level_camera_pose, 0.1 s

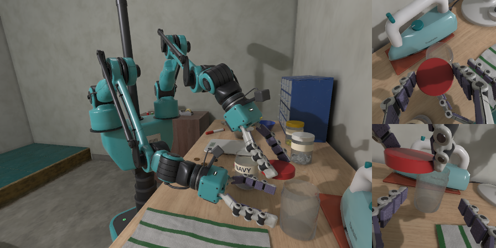R 174 288 372, 90 20 -38, -39 0 -92, 100. L 199 213 413, 45 77 -45, -71 0 -71, 73. Camera 349, -1 25 97, 100 6 0
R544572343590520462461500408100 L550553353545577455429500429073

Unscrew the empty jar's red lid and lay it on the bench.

R530570340590520462461500408100 L539554366542578453425500433065
